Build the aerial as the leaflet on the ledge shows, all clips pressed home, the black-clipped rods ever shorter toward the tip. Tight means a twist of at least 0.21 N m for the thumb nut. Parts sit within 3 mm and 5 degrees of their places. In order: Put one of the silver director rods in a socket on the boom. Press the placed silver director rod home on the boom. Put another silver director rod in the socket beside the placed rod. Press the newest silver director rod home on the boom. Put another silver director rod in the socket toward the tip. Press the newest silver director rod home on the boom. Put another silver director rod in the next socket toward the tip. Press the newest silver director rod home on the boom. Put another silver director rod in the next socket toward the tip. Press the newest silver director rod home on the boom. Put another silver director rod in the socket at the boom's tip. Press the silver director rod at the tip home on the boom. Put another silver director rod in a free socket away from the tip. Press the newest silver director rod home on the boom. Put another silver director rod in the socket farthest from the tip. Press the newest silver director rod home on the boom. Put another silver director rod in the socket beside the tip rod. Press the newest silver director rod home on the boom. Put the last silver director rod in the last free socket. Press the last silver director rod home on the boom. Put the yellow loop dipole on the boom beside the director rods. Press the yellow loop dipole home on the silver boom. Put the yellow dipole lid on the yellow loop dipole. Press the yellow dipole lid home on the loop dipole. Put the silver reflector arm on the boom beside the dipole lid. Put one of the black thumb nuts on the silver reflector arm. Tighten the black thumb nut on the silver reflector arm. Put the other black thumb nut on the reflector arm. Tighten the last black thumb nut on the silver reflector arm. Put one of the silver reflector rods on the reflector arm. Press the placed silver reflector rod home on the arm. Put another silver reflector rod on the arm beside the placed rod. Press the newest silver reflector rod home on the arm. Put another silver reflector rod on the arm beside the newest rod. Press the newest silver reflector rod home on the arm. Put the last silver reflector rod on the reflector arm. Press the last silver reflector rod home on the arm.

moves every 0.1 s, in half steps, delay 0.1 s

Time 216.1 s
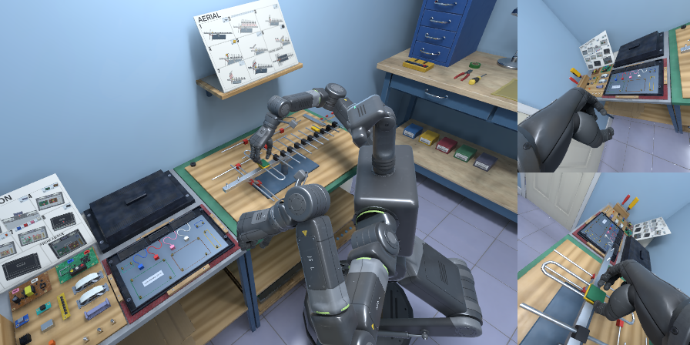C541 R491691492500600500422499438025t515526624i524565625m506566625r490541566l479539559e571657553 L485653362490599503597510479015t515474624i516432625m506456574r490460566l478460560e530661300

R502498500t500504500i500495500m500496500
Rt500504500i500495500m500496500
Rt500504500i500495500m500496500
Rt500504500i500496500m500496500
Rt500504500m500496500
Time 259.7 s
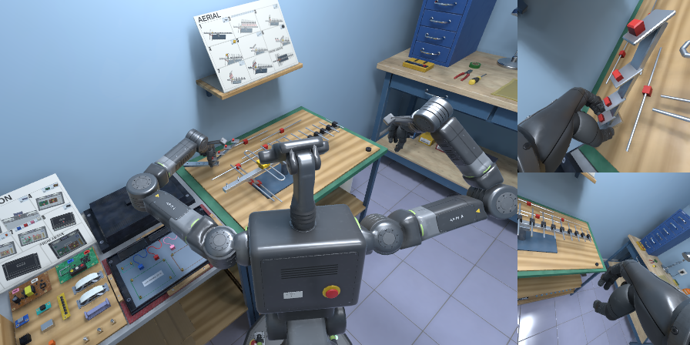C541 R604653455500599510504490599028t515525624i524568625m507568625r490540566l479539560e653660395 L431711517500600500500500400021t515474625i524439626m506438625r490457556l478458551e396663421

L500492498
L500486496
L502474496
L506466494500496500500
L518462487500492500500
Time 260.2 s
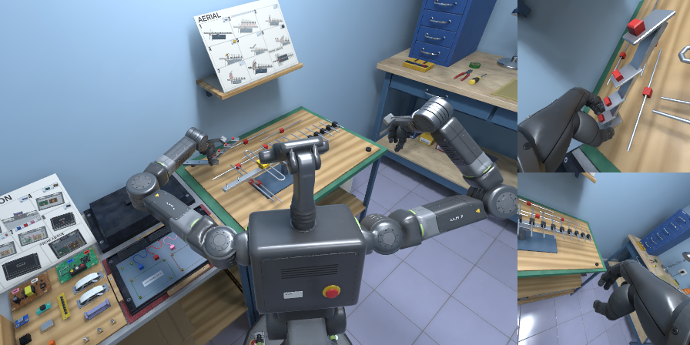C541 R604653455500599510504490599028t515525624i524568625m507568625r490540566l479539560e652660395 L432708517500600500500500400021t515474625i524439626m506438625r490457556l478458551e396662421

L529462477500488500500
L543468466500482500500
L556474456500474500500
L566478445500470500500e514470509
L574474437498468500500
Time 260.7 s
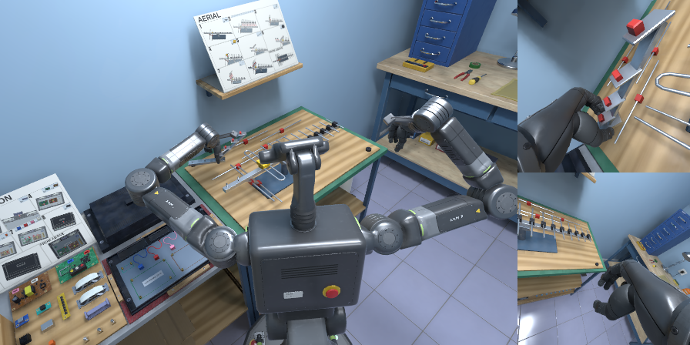C541 R604653455500599510504490599028t515525624i524568625m507568625r490540566l479539560e652660395 L443700509501600501517501401021t515474625i524439626m506438625r490457556l478458551e397658421

L578468433498466500500
L581464431498462500500
L580464433498462500500
L576468437498464500500e557452534
L568466445498470500500
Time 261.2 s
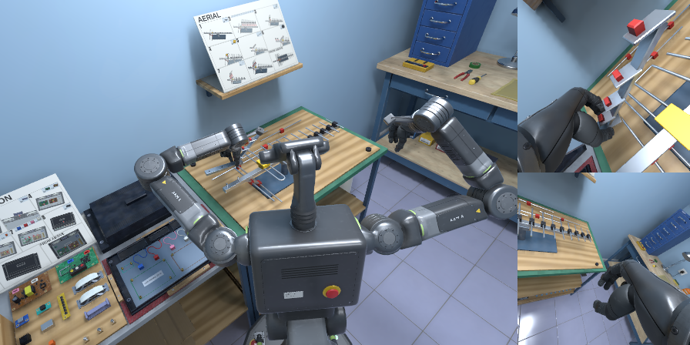C541 R604653455500599510504490599028t515525624i524568625m507568625r490540566l479539560e652660395 L463693492500600500547500412021t515474625i524439626m506438625r490457556l478458551e405648427

L556466452498474500500
L545476462498478500500
L533488471498482500500e538468511
L519500481e526474503
L508506490500496500500e512482498
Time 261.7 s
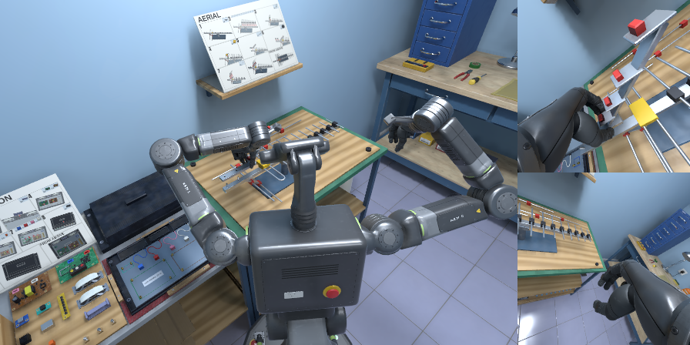C541 R605653456500600510504490599028t515525624i524568625m507568625r490540566l479539560e652660395 L476687482499600500564500424021t515474625i524439626m506438625r490457556l478458551e418638433

L500508494e504492498
hold
hold
hold
L498502498502502498500
L498508496504504496500
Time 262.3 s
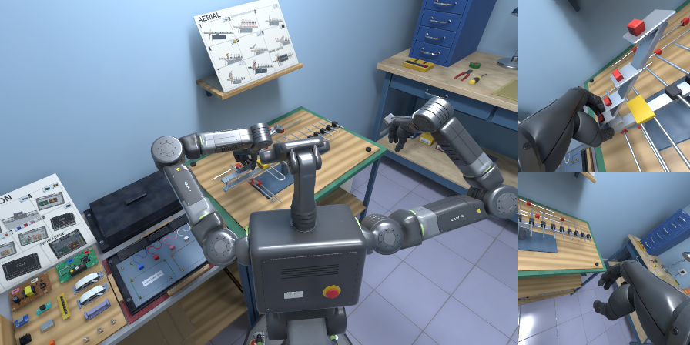C541 R605653455500599510504490599028t515525624i524568625m507568625r490540566l479539560e652660395 L477689481500600500565500424021t515474625i524439626m506438625r490457556l478458551e420636433

L496510496
L498508496
L500508498
L500506498
L498504500
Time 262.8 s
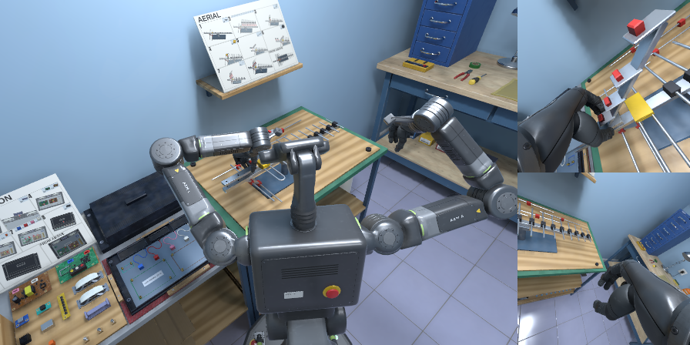C541 R604653455500599510504490599028t515525624i524568625m507568625r490540566l479539560e652660395 L477692481501600501564500423021t515474625i524439626m506438625r490457556l478458551e418637433

hold
L496500498
L494500496
L496500494
L500498494
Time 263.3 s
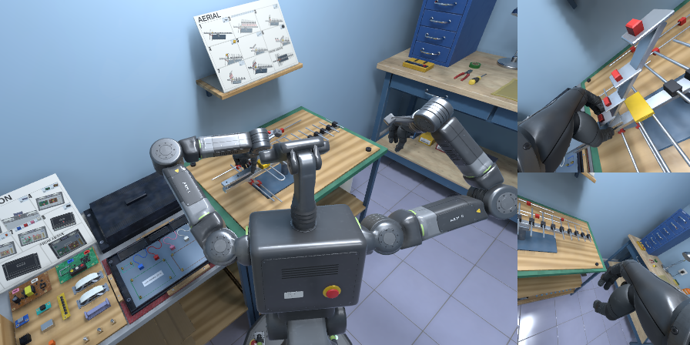C541 R605653456500599510504490599028t515525624i524568625m507568625r490540566l479539560e652660395 L476693481501600501564500423021t515474625i524439626m506438625r490457556l478458551e418638433

L504498496
L504498498
L500498502
L496498504
L492498502
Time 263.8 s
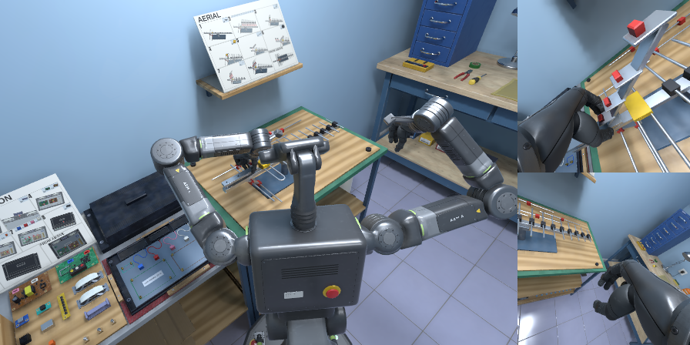C541 R604653455500599510504490599028t515525624i524568625m507568625r490540566l479539560e653660395 L477693481501600501564500423021t515474625i524439626m506438625r490457556l478458551e419638434

L492498498
L496498494
L500498492
L502498492
L504498492
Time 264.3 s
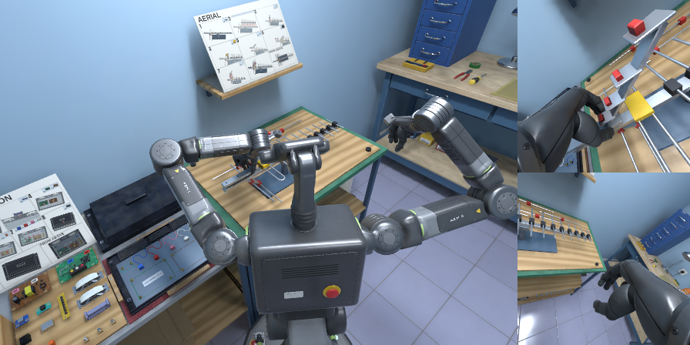C541 R605653456500599510504490599028t515525624i524568625m507568625r490540566l479539560e652660395 L477694481501600501564500423021t515474625i524439626m506438625r490457556l478458551e418639433

L502498496
L500498500
L498498500
L496498500
hold
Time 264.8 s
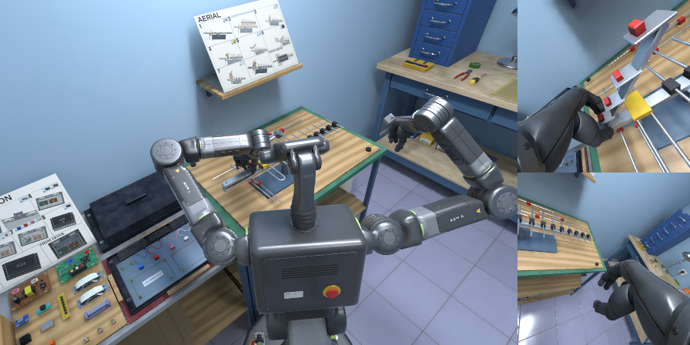C541 R605653455500599510504490599028t515525624i524568625m507568625r490540566l479539560e652660395 L477694481501600501564500423021t515474625i524439626m507438625r490457556l478458551e418639434

hold
L498498498
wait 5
L496496496
hold
hold
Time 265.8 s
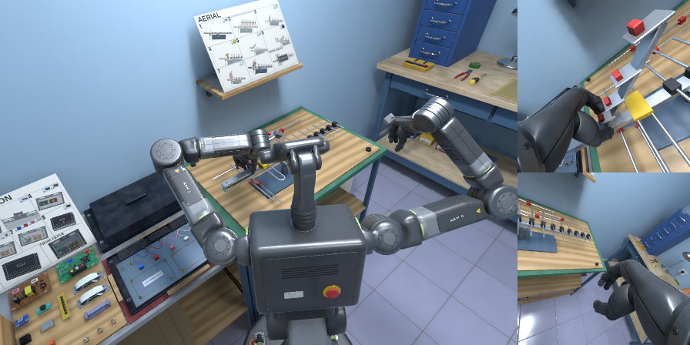C541 R605653456500599510504490599028t515525624i524568625m507568625r490540566l479539560e652660395 L477694481501600501564500423021t515474625i524439626m507438625r490457556l478458551e418639434

L498498498
hold
L498500498502500500500
L498502498
L498504496
L498504496502498500500
L498506498
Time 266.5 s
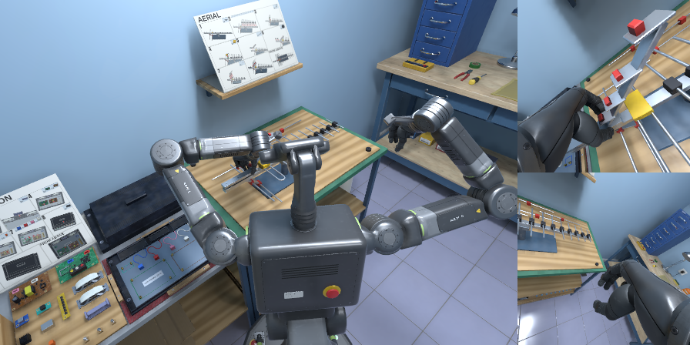C541 R605653455500599510504490599028t515525624i524568625m507568625r490540566l479539560e652660395 L477695481501600502564501423021t515474625i524439626m507438625r490457556l478458551e418639434

L498506498
L498504498
L498502496
L498502496
hold
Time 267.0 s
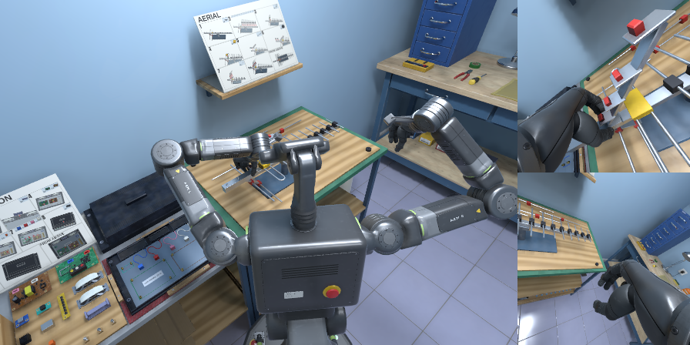C541 R605653456500599510504490599028t515525624i524568625m507568625r490540566l479539560e652660395 L477697481501600503564501423021t515474625i524439626m507438625r490457556l478458551e418640434

L498498498
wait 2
L498500498t501489498i499506499m499505498
L498502498t500499500i500501500m500501500
L498500498t500501500i500499500m500499500
Lt500501500i500498500m500498500
L498498498t500501500i500498500m500497500
L498494498t500502500i500497500m500497500
L498486498t500507499i500490499m500492500r500500503l501502502
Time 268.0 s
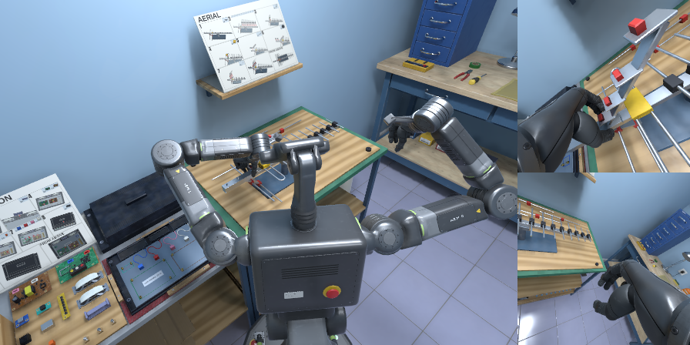C541 R604653455500599510504490599028t515525624i524568625m507568625r490540566l479539560e652660395 L477697481501600503564501424026t515477625i524436626m506435625r490457556l478458551e418640434

L498478498t500505499i499490499m500492500r500501503l501503503
L498468498t500502500r500502507l500502505e500482490
L498462498r500501504e506478490
L500458498t500499500r500500504l500500503
L498462496r500500502
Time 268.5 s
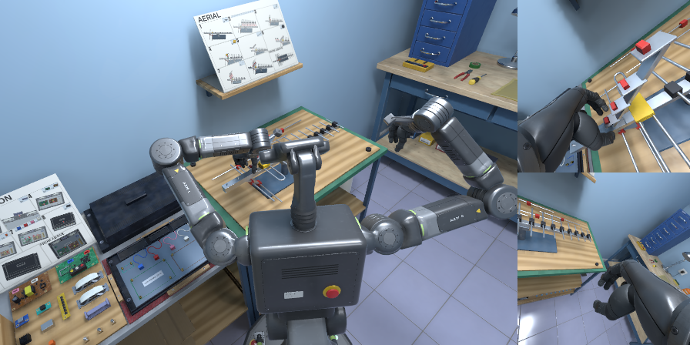C541 R605653455500599510504490599028t515525624i524568625m507568625r490540566l479539560e652660395 L477691481501600503564502424040t515481625i523426625m506427626r490459562l478461556e418637433

L498470498r500500502l501500502
L498480498r500500502
Ll501500502
L498494498r500501501l500500501
Lr500501501
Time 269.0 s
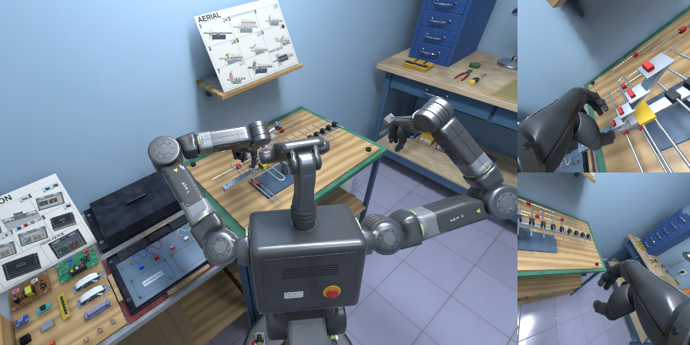C541 R604653455500599510504490599028t515525624i524568625m507568625r490540566l479539560e652660395 L477685481501600503564501424040t515481624i523426625m506427626r490459565l479461559e419635431

hold
hold
L490488502t500499500m500501500
L478480507500502500500t501494499i500502500m500503499r500500499
L461486516500504500500t500498500m500501500r500499500
L445502526500506500500t500497500m500502500r500499500
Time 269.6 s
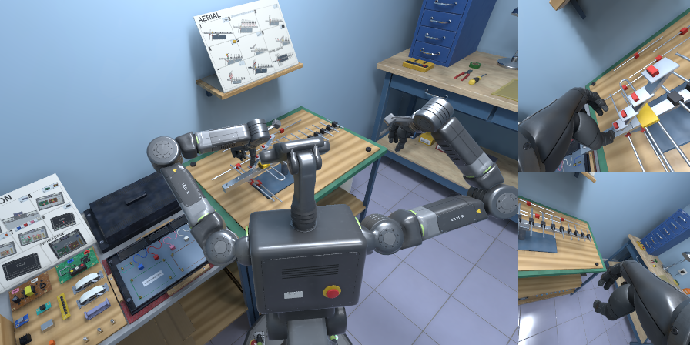C541 R605653455500599510504490599028t515525624i524568625m507568625r490540566l479539560e653660395 L475683482501600503564501423037t515479624i523426625m506428625r490460566l478461559e417634430

L431520539498508500500t500493499i500504499m500504499r500500498l500499498
L424530549500510500500t500501500i500501500m500499500r500501500l501500500e453532478
L422536555500510500500m500498500
L422538559500508500500l500500501
L424542561500508500500
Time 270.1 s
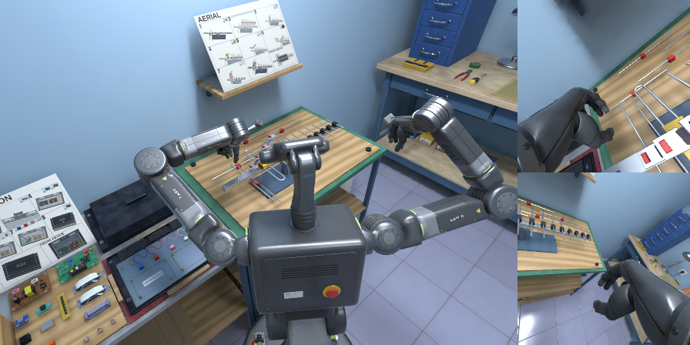C541 R604653455500599510504490599028t515525624i524568625m507568625r490540566l479539560e653660395 L458688493501600501558501419033t515477624i523429625m506429625r490460565l479461559e407642425

L424544561500508500500
L422546559500506502500
L422546555500506502500e486528497
L422546553502508500500e488524496
L422542553502508500500
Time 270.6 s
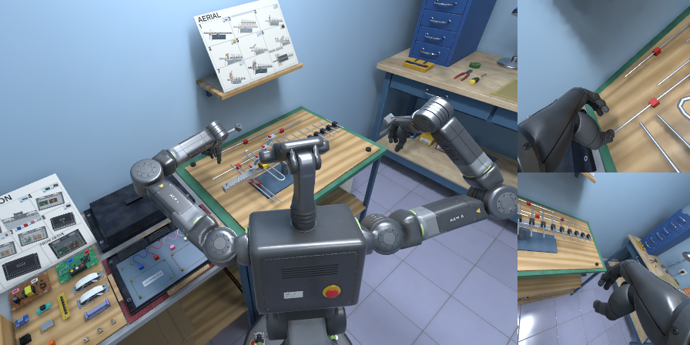C541 R604653456500599510504490599028t515525624i524568625m507568625r490540566l479539560e653660395 L437700509500600500553500415035t515478624i523429625m506428625r490460566l478461559e401652424

L420540555500508500500
L420536557500510500500
L426532557502510500500
L432526555502510500500
L442522550502508500500
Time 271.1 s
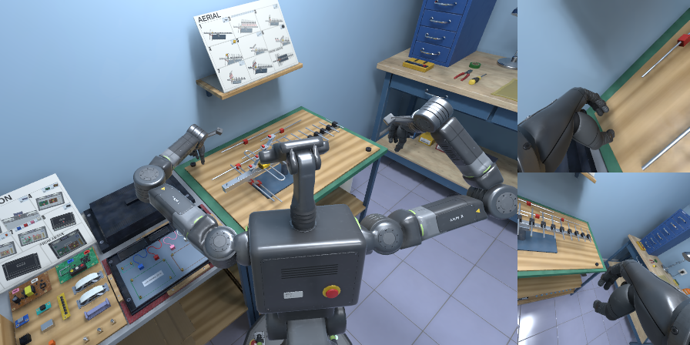C541 R604653455500599510504490599028t515525624i524568625m507568625r490540566l479539560e652660395 L416711524500600499545499411035t515478624i523429625m506428625r490460566l478461559e401659427

L452520544502506500500
L465518533502506500500
L473518525
L483514515502502500500
L492512506
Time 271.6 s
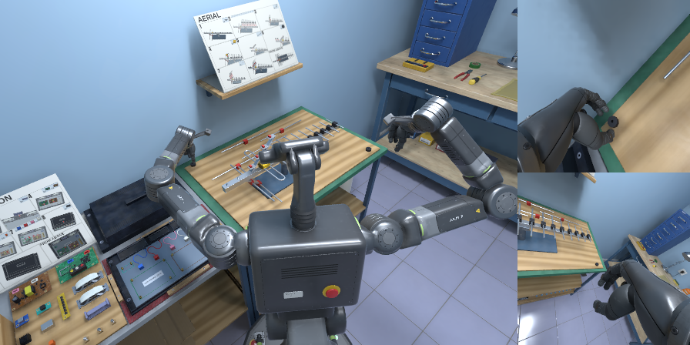C541 R604653455500599510504490599028t515525624i524568625m507568625r490540566l479539560e652660395 L404717534500600500540499408035t515478624i523429625m506428625r490460566l478461559e406665433

hold
L500500498
hold
hold
L500508498500502502500
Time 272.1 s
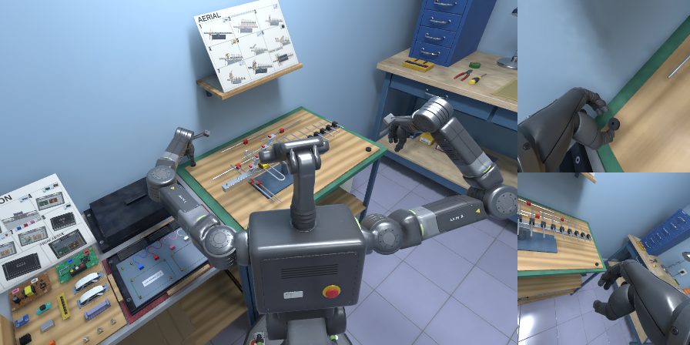C541 R604653455500599510504490599028t515525624i524568625m507568625r490540566l479539560e652660395 L403719535500600500539500408035t515478624i523429625m506428625r490460566l478461559e406666434

L500518498e502502502
L500524498
L500520500
L500520498
L500516500
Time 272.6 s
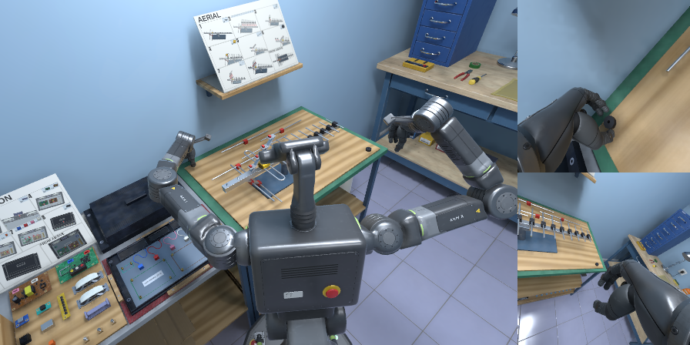C541 R604653455500599510504490599028t515525624i524568625m507568625r490540566l479539560e653660395 L403725535499600500539500408035t515478624i523429625m506428625r490460566l478461559e407668434

L500514498
L500510498
hold
hold
L500500498t500497500i500502500m500502500
Lt500495500i500504500m500504500
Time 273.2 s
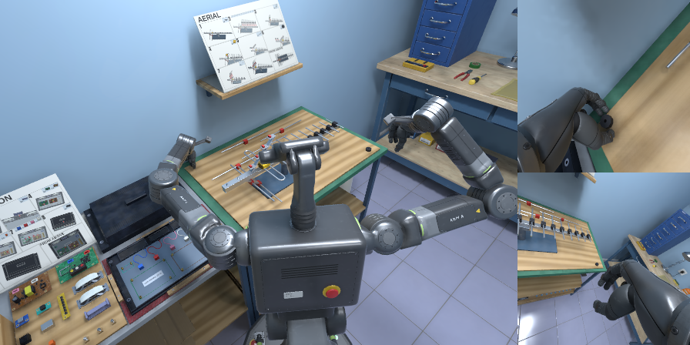C541 R604653455500599510504490599028t515525624i524568625m507568625r490540566l479539560e653660395 L403727535499600500539500408035t515478624i523429625m506428625r490460566l478461559e407669434

Li500504500m500504500
Lt500495500i500504500m500504500
Lt500496500i500504500m500504500
Lt500496500i500504500m500504500
Lt500495500i500504500m500505500
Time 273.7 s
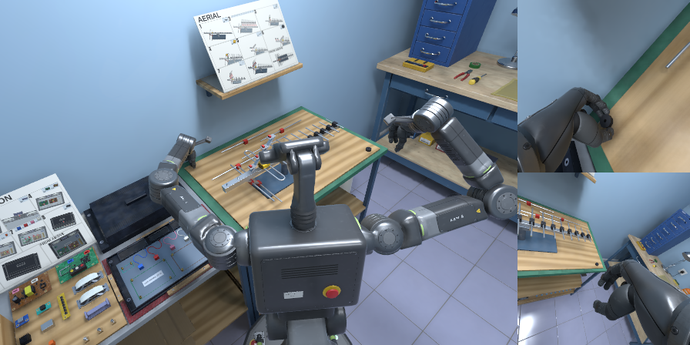C541 R604653455500599510504490599028t515525624i524568625m507568625r490540566l479539560e653660395 L403727535500600500539500408025t515474624i523435625m506434625r490460566l478461559e407669434

Lt500499500i500505500m500505500
Lt500496499i500501500m500501500
Lt501491498i500502499m500502499r500499499l501500499
Lt501486497i499503499m500503498r500500497l501500497
Li499504499m500504498
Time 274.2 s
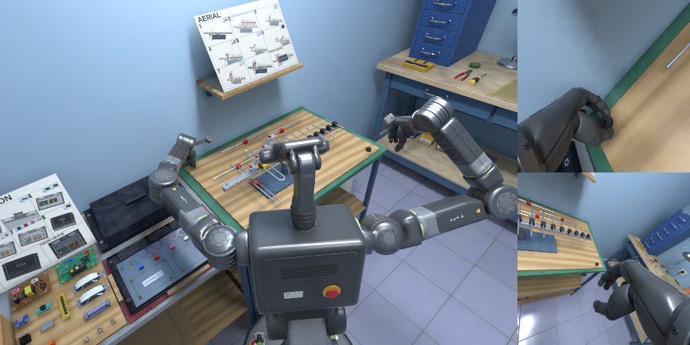C541 R604653455500599510504490599028t515525624i524568625m507568625r490540566l479539560e653660395 L403727535500600500539500408022t515474625i524437625m506436626r490460565l479461559e407669434

Lt501487497i499506499m499506498r500500497l501500497
Li499506498r500500497
Lr500500497l500500498
Lr500500497l500500498
hold
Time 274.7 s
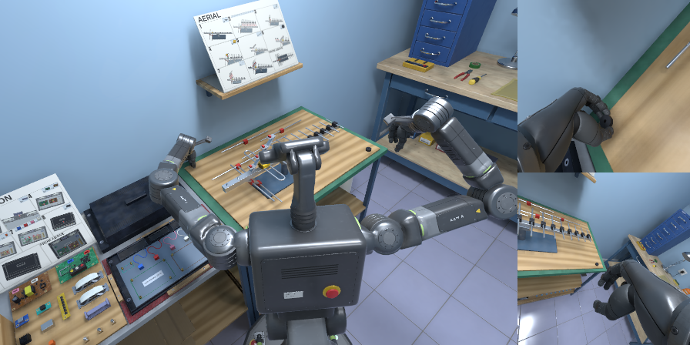C541 R604653455500599510504490599028t515525624i524568625m507568625r490540566l479539560e653660395 L403727535500600500539500408021t515473625i523437625m506436625r490460560l479461555e407669434

L498500498r500499498l500499498
L498496498
L498490498
L502478496t501489497i500505499r499499498l500499499
L506468494500498500500t501491498i500504499m501504498
L516462487500496500500r500499499l500499499
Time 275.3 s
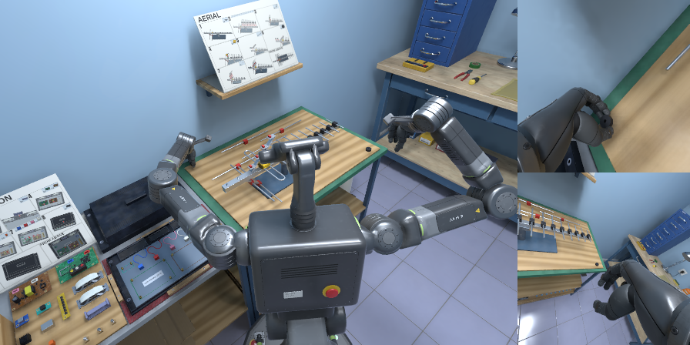C541 R604653455500599510504490599028t515525624i524568625m507568625r490540566l479539560e652660395 L403724535500600500539500408021t515472624i524437625m506436625r490459557l478459552e406668434

L527460481500494500500m500505498r500498500
L543466468500490500500e487470482
L554474458500486500500e487468482
L564472448500484500500
L568464439500484500500t501490497r500500499
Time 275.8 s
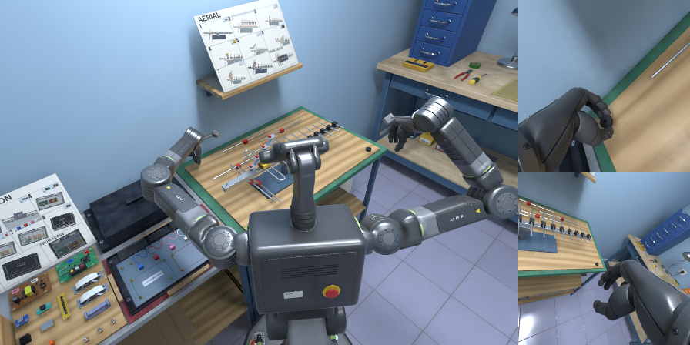C541 R604653455500599510504490599028t515525624i524568625m507568625r490540566l479539560e653660395 L414717528499600500547500412021t515472624i524437625m506436625r490457557l478458551e404662430

L568456433498484500500t501489497i499505498m500506498
L569450427498484498500t501487497i499506498
L569448425498488498500t501488497e495466484
L569450421498490500500e499464484
L569454419498490500500m500507498e502468488
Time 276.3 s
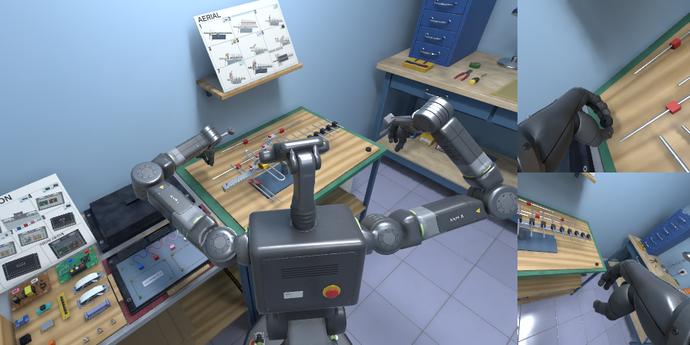C541 R604653455500599510504490599028t515525624i524568625m507568625r490540566l479539560e653660395 L432705510500600500558500419021t515472624i524437625m506436625r490457556l478458551e401654425

L569458417498486498500e508472496
L569456419498482498500e516466501
L569456419498478500500e526460509
L567458421498476500500
L563460426498478500500
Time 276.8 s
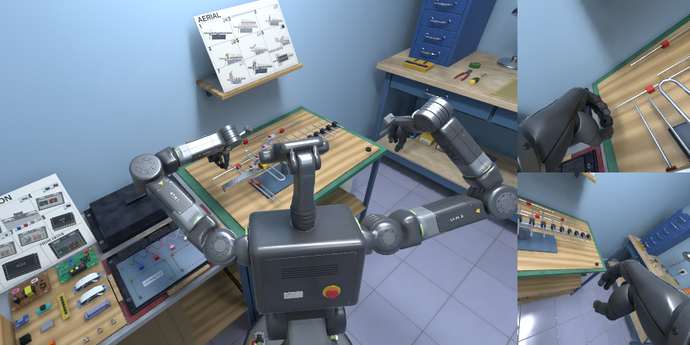C541 R604653455500599510504490599028t515525624i524568625m507568625r490540566l479539560e652660395 L452693487499600501572501431021t515472624i524437625m507436626r490457556l478458551e405643424

L558466434498478498500e540448508
L548474442498480498500e546434498
L540482450498484500500e542436492
L533492461498488500500e536452495
L521498475498492498500t501490498i499505499m499506497e526468495
